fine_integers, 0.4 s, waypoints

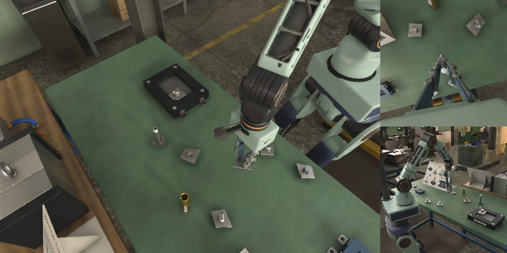R 503 147 136, 0 0 -100, 23 -97 0, 23. Base. Camera 721 389 736, -16 -55 -82, -93 35 -6
50278,14717,13627,-31200,-3577,-72,2266,0,0,0

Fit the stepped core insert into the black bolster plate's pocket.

53290,958,13869,-31395,-180,-62,1414,-1,-1,-1
